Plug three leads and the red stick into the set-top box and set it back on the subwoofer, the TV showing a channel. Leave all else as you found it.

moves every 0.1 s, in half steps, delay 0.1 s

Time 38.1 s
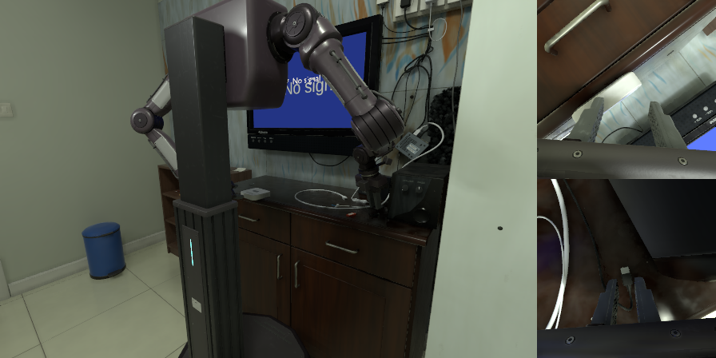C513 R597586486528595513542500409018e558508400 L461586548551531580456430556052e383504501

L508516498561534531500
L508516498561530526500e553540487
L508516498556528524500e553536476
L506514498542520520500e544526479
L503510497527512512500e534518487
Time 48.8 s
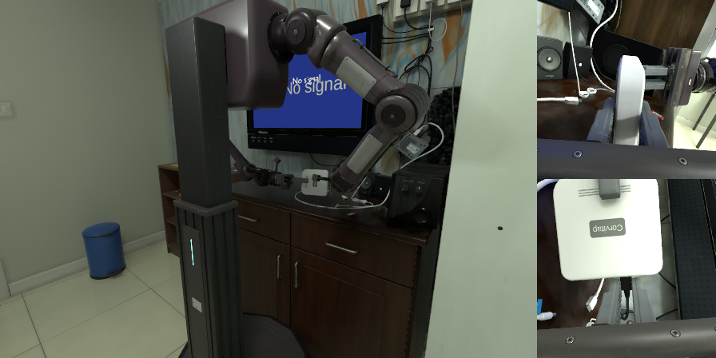C513 R563568524503520598507402520012e573499405 L540570532594500466467479408027e427506553

R501498497500502500510
R501498497500502500509
hold
hold
hold
hold
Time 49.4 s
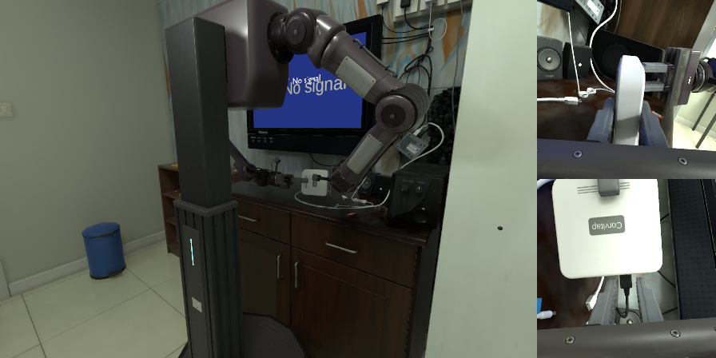C513 R563568524504520598507402520022e573499405 L540570532594500466466479408027e427506553

R496498495
R495498491
R494494481 L497498499498500501500
R492486469499504503500 L495498497494502502500
R493476465493512511500 L489498493487504506500
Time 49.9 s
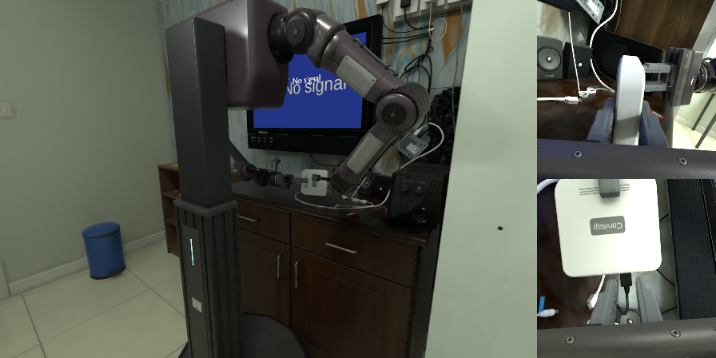C513 R562567522504520598507402520021e573498403 L540570532594500466467479408027e427506553

R492466469486522521500 L484500489475508514500
R493462479478532530500 L476504485461514521500
R496464495473540538500e511478490 L467506481450518527500
R497472505469544542500 L461508477442522534500
R502484508468548544500 L458508476437522538500
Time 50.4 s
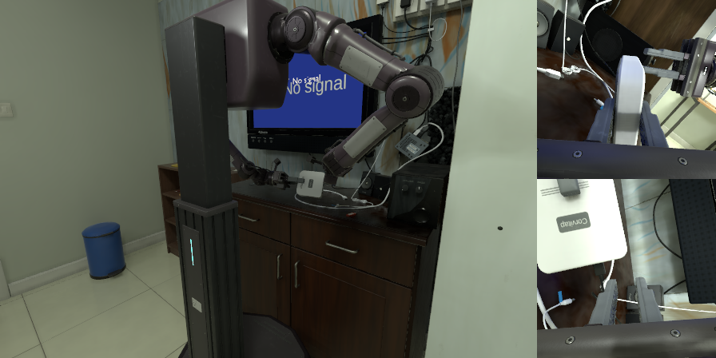C513 R561558515522543588540414531021e575490397 L534571527588504453464442427027e424503556

R504494507470548543500 L461506477440520534500
R506500506471548541500 L465504478447520530500
R508504506474550538500 L473500481457516524500
R508508506478550535500 L481500487470510516500
R508510506480550534500 L489500491482506508500
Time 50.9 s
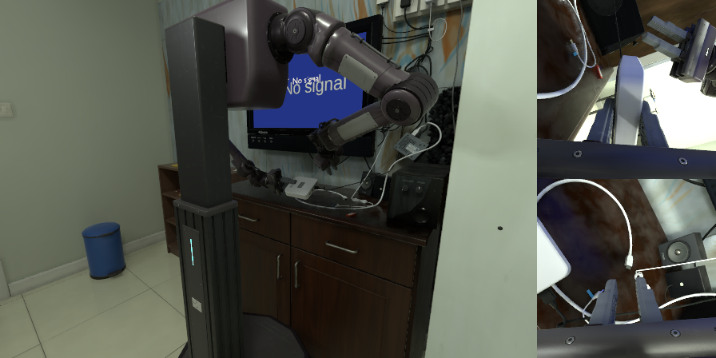C513 R563557518533572561579444524021e574495402 L525573522578501438477408469027e424503556

R509514501481552533500
R511520496482554535500
R511524494485558537500
R510530492485562538500
R510534492488562540500
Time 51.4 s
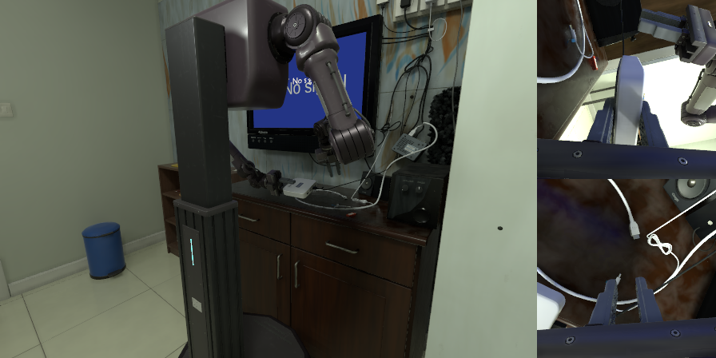C513 R566562518529591531596475484021e543520413 L524573521577499436480405477027e424504555

R508540491489554537500
R506546494487542530500
R503542495486528521500
R501534497489512512500
R499522498496504506500
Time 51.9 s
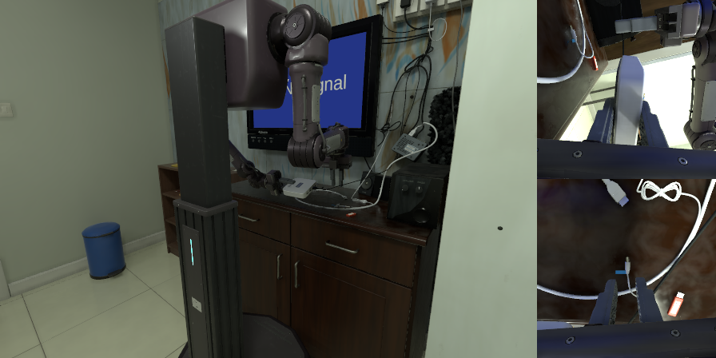C513 R568575517506600508582500443021e523525433 L524573522577499436480405477027e424504555

hold
R499498498500500500500
hold
hold
R499516498495502504500
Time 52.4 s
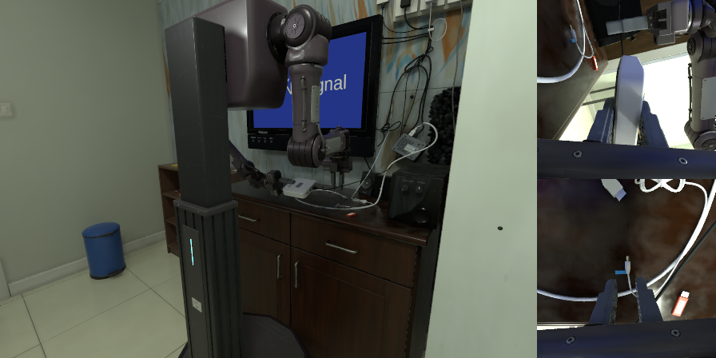C513 R568577517504600506582500442021e523525434 L524573522577499436480405476027e424504555

R501534497488504508500
R501550497483506512500
R501558497482506514500
R499552496485504511500
R499538496492504507500
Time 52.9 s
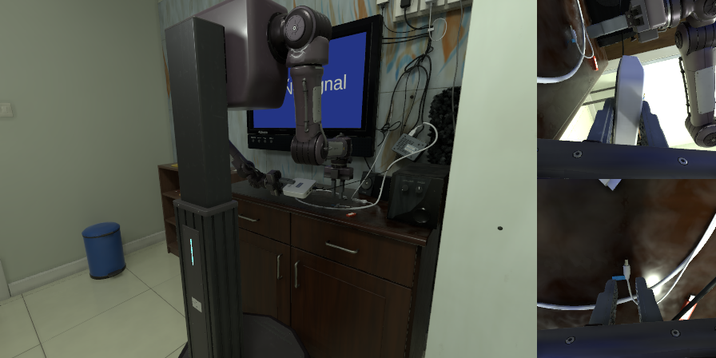C513 R568588517496600494579500439021e527524442 L524573522577500436480405476027e424504555

R499526496
R499516496
R499506498
hold
hold
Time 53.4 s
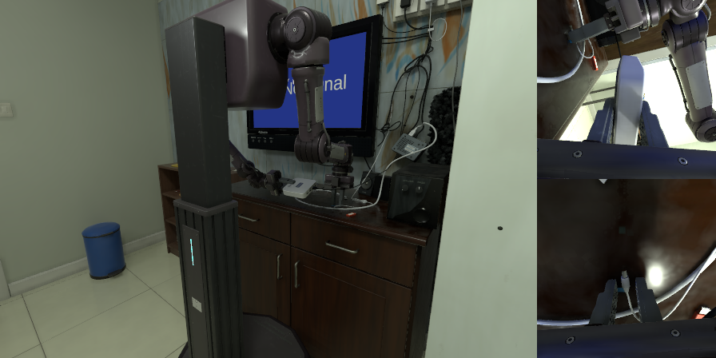C513 R568595516492599490578500438021e529524444 L524573522577499436480405476027e424504555

hold
hold
R499498498500500500479
hold
hold
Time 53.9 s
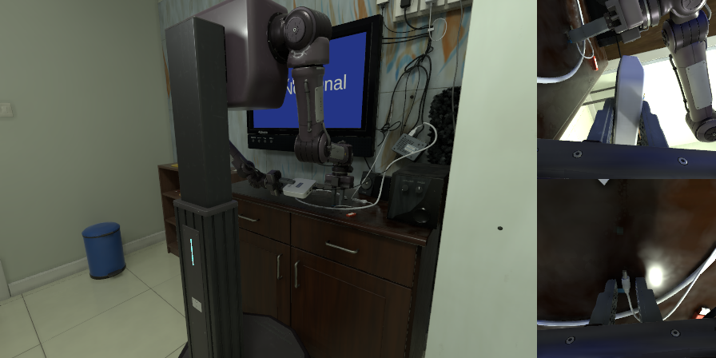C513 R568594516492599490578500438021e529524444 L524573522577499436480405476027e424504555

hold
hold
R499500496
R499494496
R499486496501500497500
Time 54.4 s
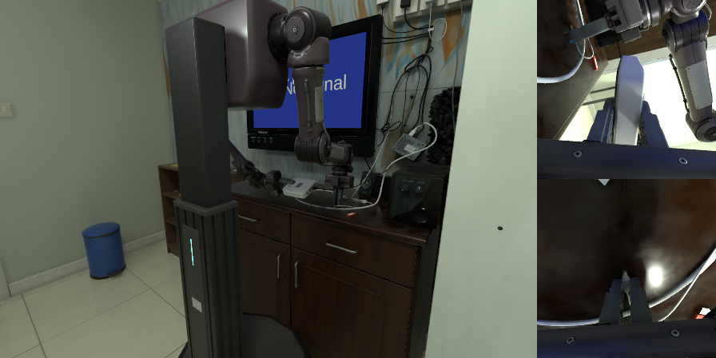C513 R568594516492599490578500438007e529524444 L524573522577499436480405476027e424504555

R499466498506500494500
R499440498513500489500
R499424498518496486500
R502418499521488481500
R503426501518472477500 L500496500
